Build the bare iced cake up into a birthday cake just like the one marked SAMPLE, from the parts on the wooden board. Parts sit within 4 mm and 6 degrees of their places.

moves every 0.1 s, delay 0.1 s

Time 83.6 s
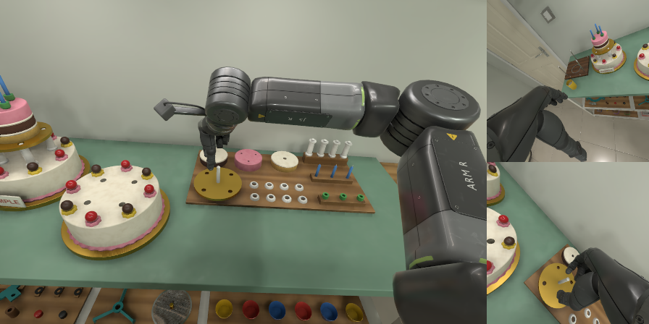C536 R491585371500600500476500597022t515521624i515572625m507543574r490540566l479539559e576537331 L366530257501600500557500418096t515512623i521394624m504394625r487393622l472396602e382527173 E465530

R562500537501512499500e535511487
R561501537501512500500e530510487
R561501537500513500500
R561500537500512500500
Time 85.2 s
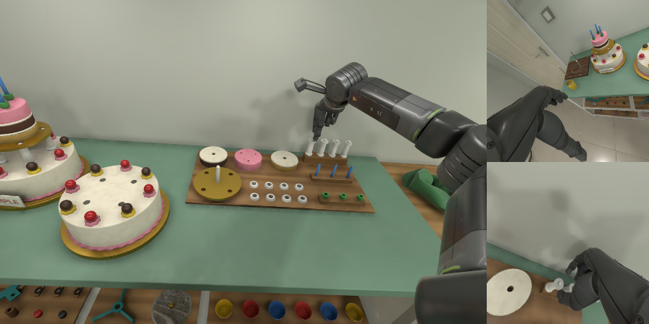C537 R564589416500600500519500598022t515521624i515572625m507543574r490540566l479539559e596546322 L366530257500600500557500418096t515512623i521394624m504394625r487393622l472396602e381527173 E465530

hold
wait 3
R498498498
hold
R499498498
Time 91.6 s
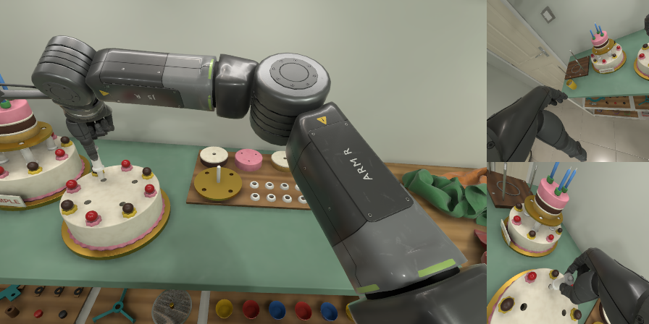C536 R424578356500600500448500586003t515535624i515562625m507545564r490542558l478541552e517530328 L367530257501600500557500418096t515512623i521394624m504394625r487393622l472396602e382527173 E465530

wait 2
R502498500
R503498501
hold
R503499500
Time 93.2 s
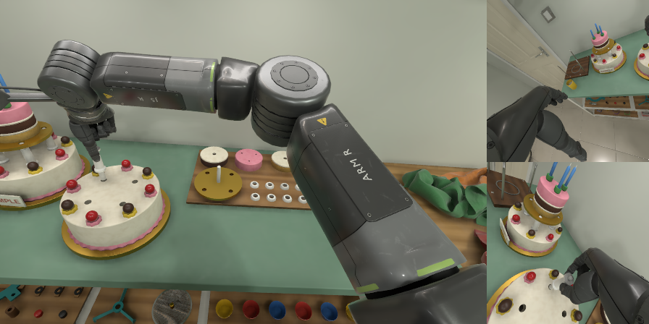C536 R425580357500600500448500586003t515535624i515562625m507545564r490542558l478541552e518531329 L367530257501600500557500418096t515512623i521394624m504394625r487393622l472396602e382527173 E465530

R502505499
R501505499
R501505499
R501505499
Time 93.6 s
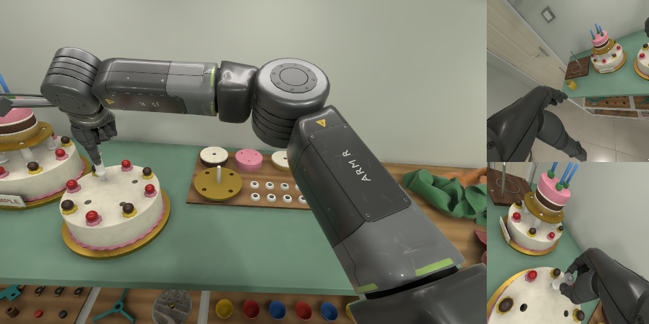C536 R425582357500600500448500586003t515535624i515562625m507545564r490542558l478541552e518532329 L367530257501600500557500418096t515512623i521394624m504394625r487393622l472396602e382527173 E465530

R502505499
R502505499
R502505499
R501505499
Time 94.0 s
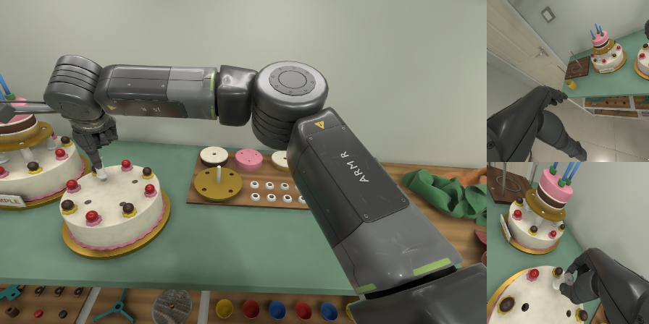C536 R425584357500600500448500586003t515535624i515562625m507545564r490542558l478541552e518533329 L367530257501600500557500418096t515512623i521394624m504394625r487393622l472396602e382527173 E465530

R502504499
R502503499t500503499i500496499
R502502500t500501500i500499500
R501501500t500499500i500501500
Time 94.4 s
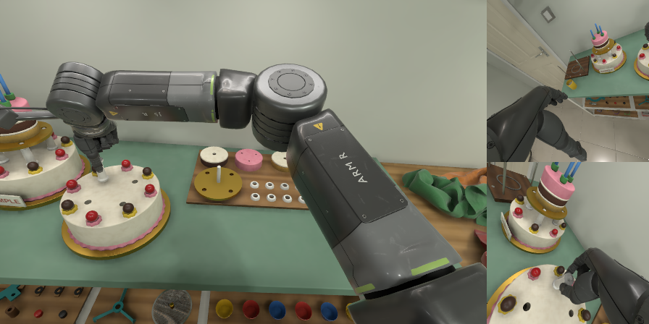C536 R425586356500600500448500586004t515535624i515563625m507545564r490542558l478541552e518534330 L367530257501600500557500418096t515512623i521394624m504394625r487393622l472396602e382527173 E465530

Rt500499500i500502500
Rt500498500i500502500
Rt500497500i500503500
Rt500490500i500507500m500499503r500500502l500499502
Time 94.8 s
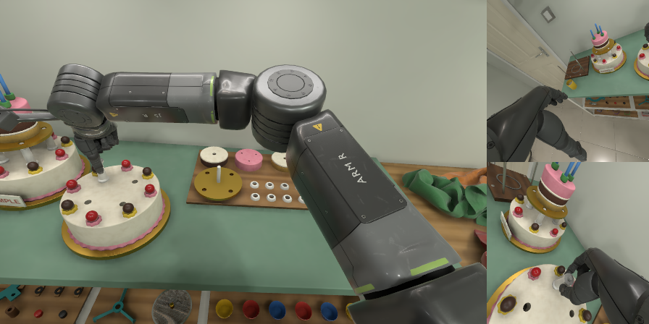C536 R425587357500600500448500586007t515533624i515565625m507545564r490542558l478541552e518534330 L367530257501600500557500418096t515512623i521394624m504394625r487393622l472396602e382527173 E465530

Ri500506500m500498504r500498503l500499504
Rt500493500m499499507r500499506
Rm499500506l500500503
Rm500501505r500501503
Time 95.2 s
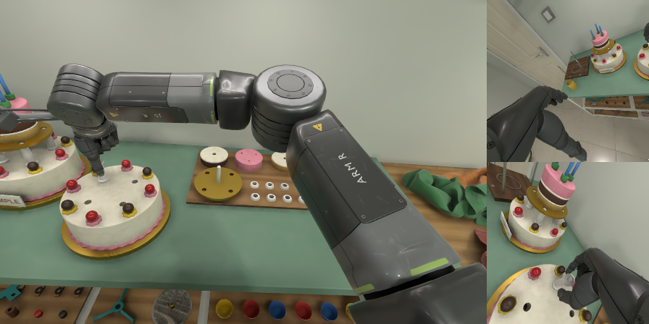C536 R425587356500600500448500586019t515523624i515571625m506543570r490540562l478540556e518534330 L367530257501600500557500418096t515512623i521394624m504394625r487393622l472396602e382527173 E465530

R502498499m500500502r500500502l500500502
R502488499m500500502r500500502
R502475500t500499500i500501500l501499502
R508461503501502500500
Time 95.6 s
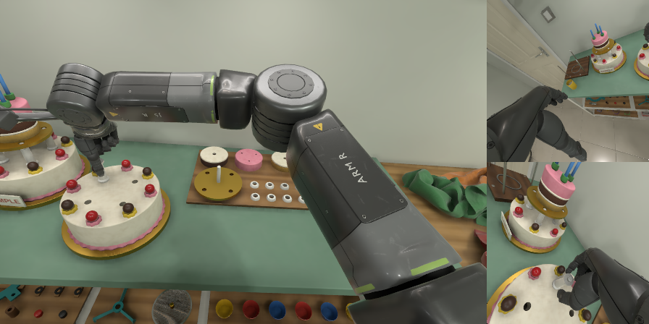C536 R425584356500600500448500586020t515523624i515572625m506543574r490540565l478540558e518532329 L367530257501600500557500418096t515512623i521394624m504394625r487393622l472396602e382527173 E465530

R517455506500504500500t500499500
R536469514500506500500
R554489521500507500500
R566504526500508500500
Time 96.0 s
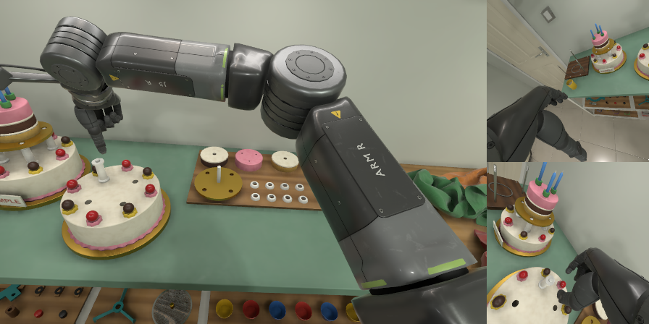C536 R434571360500600500453500588021t515522624i515573625m506543574r490540566l479539559e529527331 L367530257501600500557500418096t515512623i521394624m504394625r487393622l472396602e382527173 E465530

R568507526500509500500
R566507525500509500500
R565506524499510500500e550503502
R566506525499511499500
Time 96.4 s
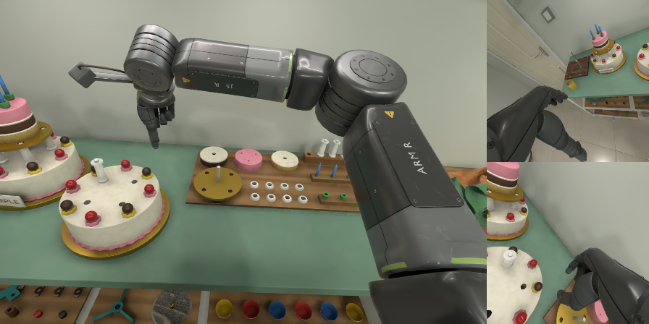C537 R460574370499600501465499594021t515522624i515573625m506543574r490540566l479539559e551529334 L366530257501600500557500418096t515512623i521394624m504394625r487393622l472396602e382527172 E465530

R567506526500511499500
R566508526500511500500
R566507526500512500500
R566507526500512500500
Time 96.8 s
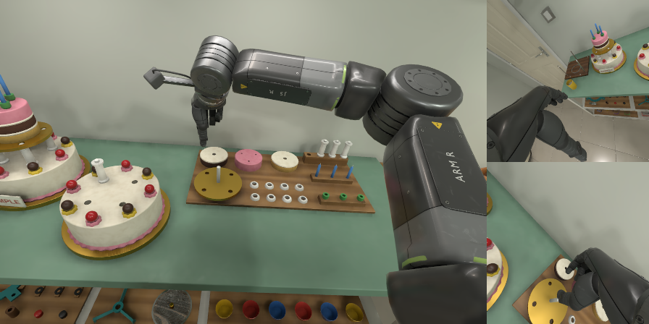C536 R486577381499600500479500598021t515522624i515573625m506543574r490540566l479539559e570533332 L366530257501600500557500418096t515512623i521394624m504394625r487393622l472396602e382527173 E465530

R566506526500512499500
R566506525500512499500e535511488
R566506525500512500500e533511487
R566507525500511500500e530512487
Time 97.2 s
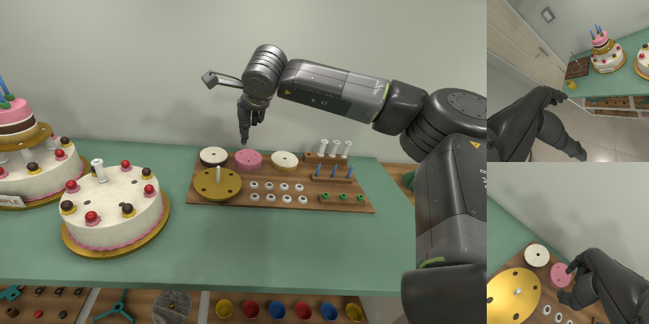C536 R512580391500600500496500600021t515522624i515573625m506543574r490540566l479539559e585538327 L366530257501600500557500418096t515512623i521394624m504394625r487393622l472396602e382527173 E465530

R566507526500511500500
R566506526500510499500
R566506525500510499500
R565506524501510500500
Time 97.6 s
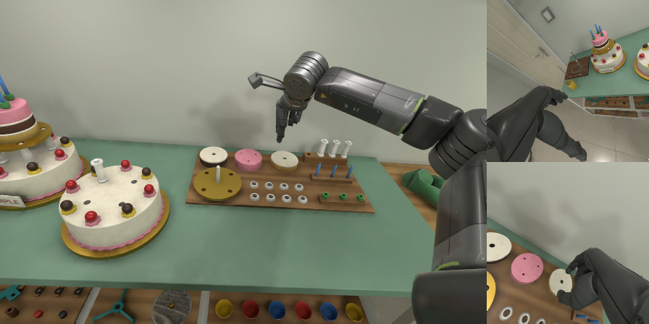C536 R538583402500600500511500599021t515522624i515573625m506543574r490540566l479539559e594543322 L366530257501600500557500418096t515512623i521394624m504394625r487393622l472396602e381527173 E465530

R565506524501509500500
R563506524501507500500
R558506522500506500500
R544507517500504499500
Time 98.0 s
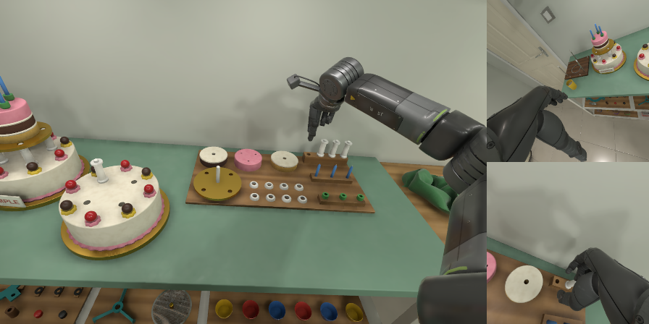C536 R564586412499600500522500598021t515522624i515573625m506543574r490540566l479539559e598547320 L366530257500600500557500418096t515512623i521394624m504394625r487393622l472396602e381527173 E465530

R528508510501503499500
R513506504
hold
R500499499500500500500
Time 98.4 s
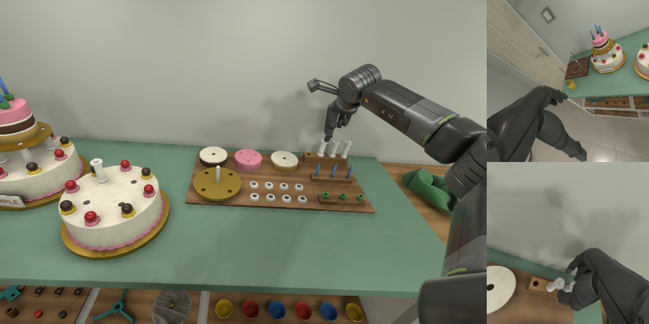C536 R574589416500600500525500597021t515522624i515573625m506543574r490540566l479539559e599548319 L366530257500600500557500418096t515512623i521394624m504394625r487393622l472396602e381527173 E465530

hold
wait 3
R499498499
R498498498
R498498498e499497500
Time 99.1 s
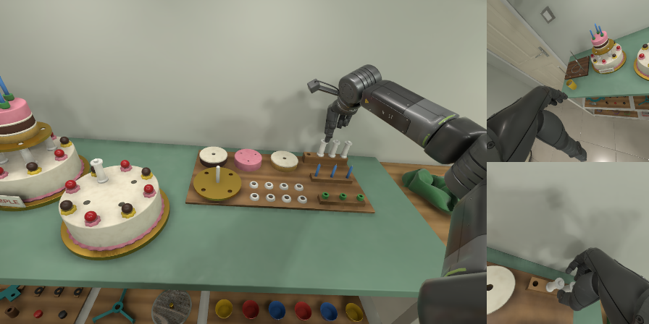C536 R574589416500600500525500597021t515522624i515573625m506543574r490540566l479539559e599548320 L366530257500600500557500418096t515512623i521394624m504394625r487393622l472396602e381527173 E465530

Re499497500
hold
hold
R500508500
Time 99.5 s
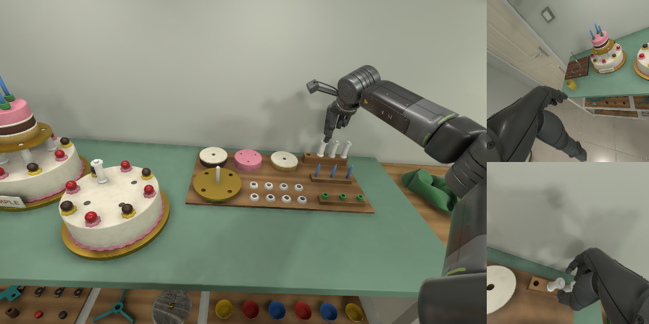C536 R573589416500600500525500597021t515522624i515573625m506543574r490540566l479539559e599548320 L366530257500600500557500418096t515512623i521394624m504394625r487393622l472396602e381527173 E465530

R500517500t500502500i499498500
R500520499t500505500i499496500
R500516499i500495500
R500510499t500504500i500495500
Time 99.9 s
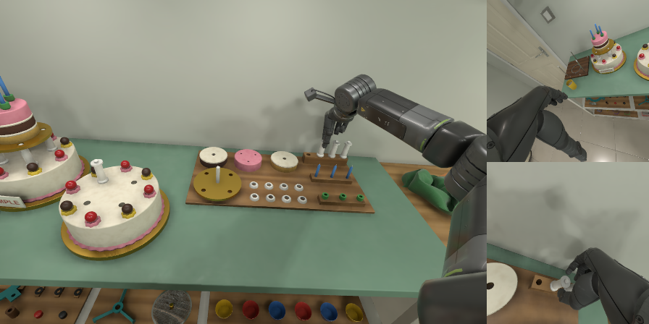C536 R573596416500600500525500597016t515526624i515570625m506543574r490540566l479539559e599549320 L366530257500600500557500418096t515512623i521394624m504394625r487393622l472396602e381527173 E465530

R500504499t500503500i500495500
Rt500503500i500495500
Rt500503500i500495500
Rt500504500i500495500
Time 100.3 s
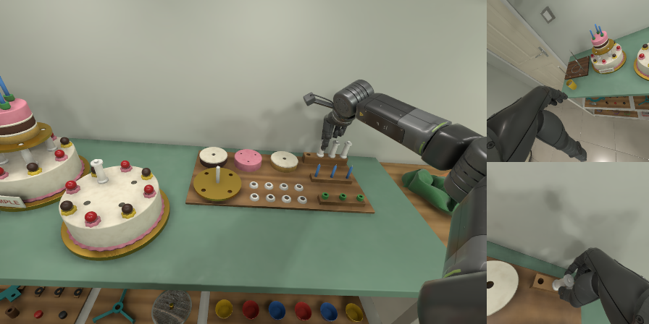C536 R573598416500600500525500597009t515529624i515564626m506543574r490540566l479539559e599550320 L366530257500600500557500418096t515512623i521394624m504394625r487393622l472396602e381527173 E465530

Rt500504500i501495500
Rt500504500i501494500
Rt500501500i500498500
Rt501505499i501494498m500500498r500500499l500500499
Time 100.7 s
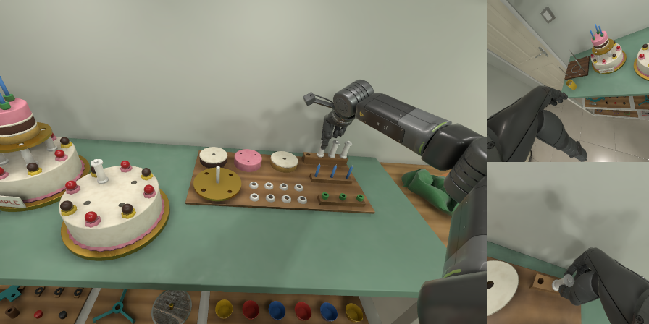C536 R573598416500600500525500597005t515531625i516560626m506543575r490540566l479539559e599550320 L366530257500600500557500418096t515512623i521394624m504394625r487393622l472396602e381527173 E465530

R500493499t501507498i501493497m500500497r500500497l500500497
R500483499t500509497i501491497m500500497
R499472499t500509498m500500497r500500497l501501498
R499465498500499500500t500508498m500500497r500500497l501501498
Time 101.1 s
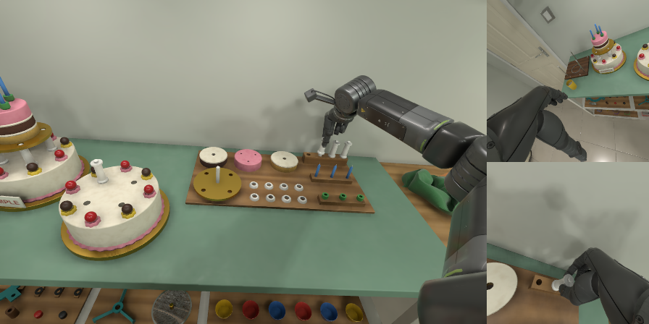C536 R573592416500600500525500597004t515533624i516560626m506543571r490540563l479540556e599549320 L366530257500600500557500418096t515512623i521394624m504394625r487393622l472396602e381527173 E465530

R487466492500497500500m500500497l500501498
R466474481500495500500m500500497r500500497l500500498
R447483472500493500500e500493498
R439489468500491500500m500500497r500501498l500501498e497493501
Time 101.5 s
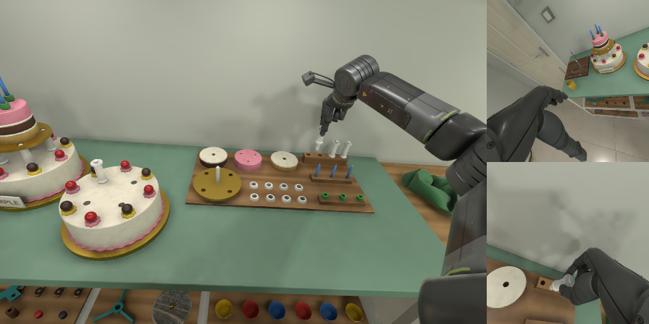C536 R562582410500600500519500598004t515533624i516560626m506544568r490540559l479540554e599546319 L366530257500600500557500418096t515512623i521394624m504394625r487393622l472396602e381527173 E465530

R436492466500490500500e494491503
R435494465500490500500
R436492466499489500500t501508498m500501498r499501499
R437493466499488500500
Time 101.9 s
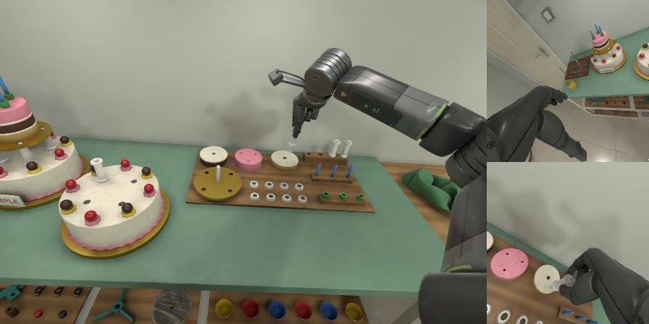C537 R537579397500600501505499600004t515533624i516560626m506544565r490542558l478542552e596542321 L366530257500600500557500418096t515512623i521394624m504394625r487393622l472396602e382527173 E465530

R436493466499487500500
R436493466500487500500
R436492467500487501500e472482512
R436492466500487501500
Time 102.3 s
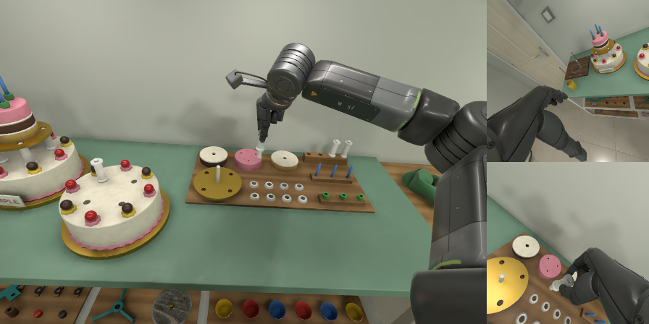C537 R511577384500600500488500599005t515533624i516560626m507545564r490542558l478542552e586537326 L366530257500600500557500418096t515512623i521394624m504394625r487393622l472396602e382527173 E465530

R437492466500487500500
R437493466499486500500
R438493467499487500500
R437492467500487501500
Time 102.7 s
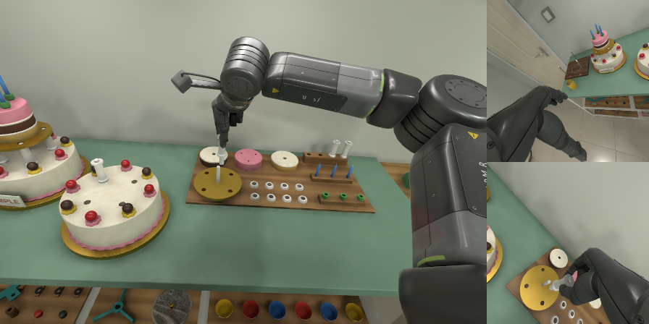C536 R486574371501600500470500595005t515533624i516560626m507545564r490542558l478542552e571531331 L366530257500600500557500418096t515512623i521394624m504394625r487393622l472396602e382527173 E465530

R437493466500487501500e454486506
R437493466500488501500e451485503
R438492467500489501500e448488501
R437492467500489501500e446490498
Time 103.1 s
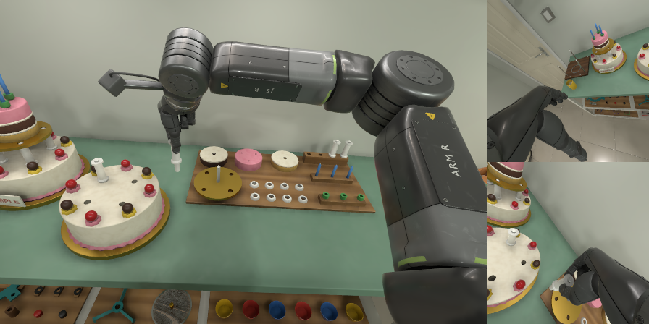C536 R461572358500600500455500589005t515533624i516560626m507545564r490542558l478542552e552526333 L366530257500600500557500418096t515512623i521394624m504394625r487393622l472396602e382527173 E465530

R438493467500490500500
R437493467500491500500
R440498468500492501500
R445507470500494501500
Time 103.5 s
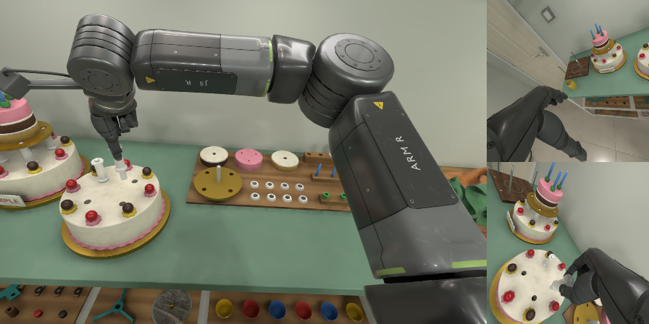C536 R435570345501600500444501583005t515533624i516560626m507545564r490542558l478542552e529523329 L366530257501600500557500418096t515512623i521394624m504394625r487393622l472396602e382527173 E465530

R460516477500496501500
R479521488
R494519497
hold
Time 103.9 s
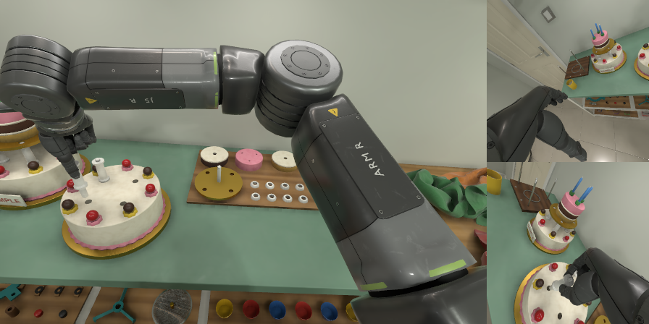C536 R424577339500600500441500581005t515533624i516560626m507545564r490542558l478542552e519527328 L367530257501600500557500418096t515512623i521394624m504394625r487393622l472396602e382527173 E465530

R502502500
hold
R501499499
hold
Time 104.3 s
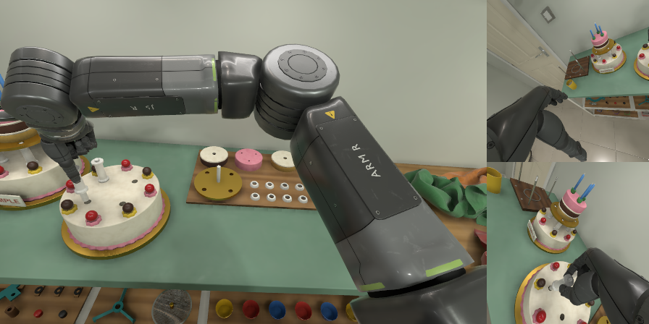C536 R424578339500600500441500580005t515533624i516560626m507545564r490542558l478542552e519527328 L367530257501600500557500418096t515512623i521394624m504394625r487393622l472396602e382527173 E465530

hold
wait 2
R503498500
hold
R503499501t502508498i501492498
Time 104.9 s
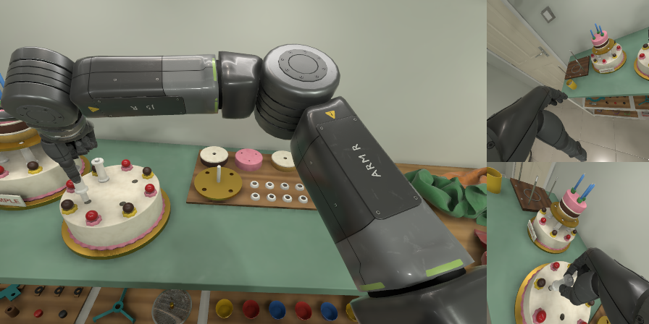C536 R424578339500600500441500581005t515533624i516560626m507545564r490542558l478542552e519527328 L367530257501600500557500418096t515512623i521394624m504394625r487393622l472396602e382527173 E465530

hold
hold
hold
hold
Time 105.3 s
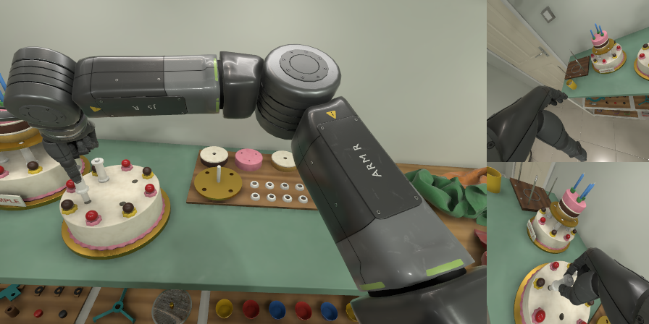C536 R425578339500600500441500581005t516533624i516560626m507545564r490542558l478542552e519527328 L367530257501600500557500418096t515512623i521394624m504394625r487393622l472396602e382527173 E465530

R501500499
R501501500
R501502500
R501502500
R501503500
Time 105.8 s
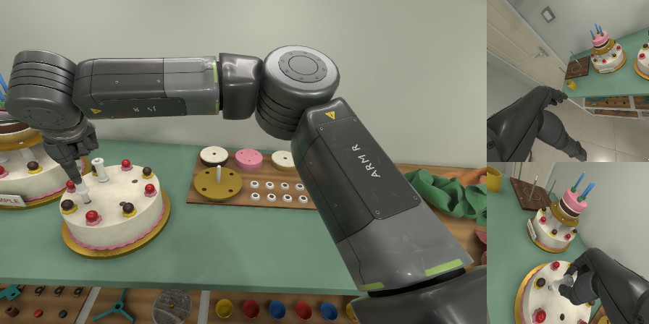C536 R424579339500600500441500581005t516533624i516560626m507545564r490542558l478542552e519528328 L367530257501600500557500418096t515512623i521394624m504394625r487393622l472396602e382527173 E465530

R501503499
R501504499
R502505499
R502505500
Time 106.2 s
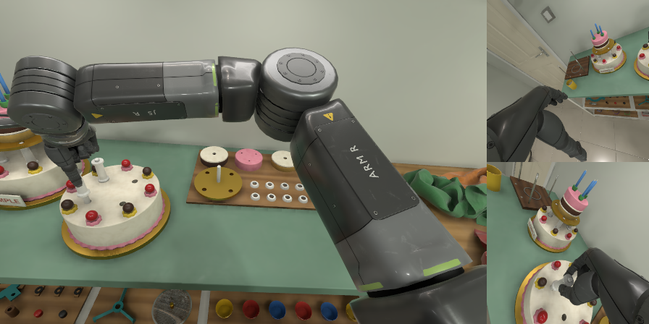C536 R424581339500600500441500581005t516533624i516560626m507545564r490542558l478542552e519529328 L367530257501600500557500418096t515512623i521394624m504394625r487393622l472396602e382527173 E465530

R502505500
R502505500
R502506500
R502505500
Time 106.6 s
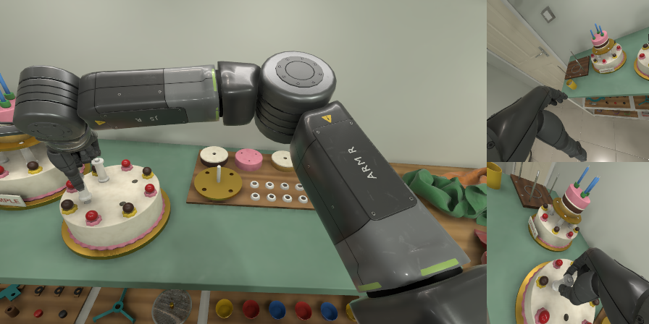C536 R424584339500600500441500580005t516533624i516560626m507545564r490542558l478542552e519530329 L367530257501600500557500418096t515512623i521394624m504394625r487393622l472396602e382527173 E465530

R502505499
R502504499
R502504499t500506498i501493498
R502502500t500503499i500497499
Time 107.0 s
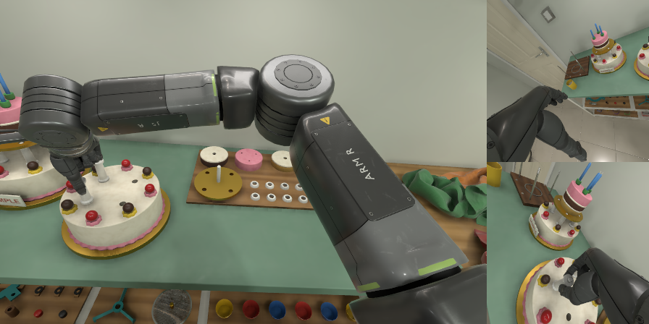C536 R425586339500600500441500581005t516533624i516560626m507545564r490542558l478542552e519531329 L367530257501600500557500418096t515512623i521394624m504394625r487393622l472396602e382527173 E465530

R502501500t500499500i500501500
Rt500499500
R501500499t500498500i500502500
Rt500498500i499502500
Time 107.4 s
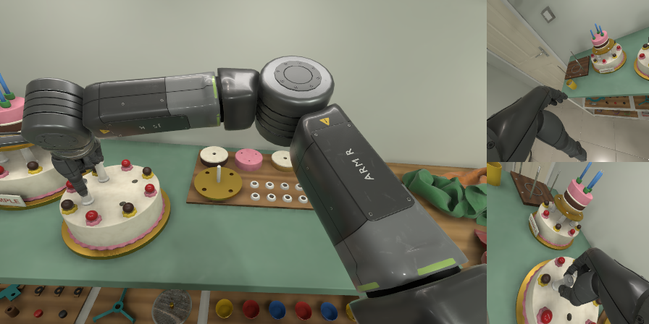C536 R425587339500600500441500581007t516531624i516561626m507545564r490542558l478542552e519531329 L367530257501600500557500418096t515512623i521394624m504394625r487393622l472396602e382527173 E465530

Rt500496500i499505500m500500501
Rt500491500i500510500m500498503r500500503l501498503
Rt500493500m500498505r500500504l500499503
Rm500500503r500499503l501498503
